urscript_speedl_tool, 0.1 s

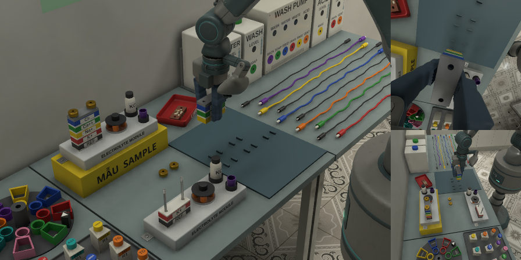R 35 770 1240, 0 100 1, 74 1 -68, 29. Base. Camera 943, -1 55 84, 100 2 0

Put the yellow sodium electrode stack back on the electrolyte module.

speedl(in_tool([-0.219, 0.116, 0.002, 0.00, 0.00, 0.00]), a=5)
rq_move(184)
set_base([0.000, 0.000, 0.00])
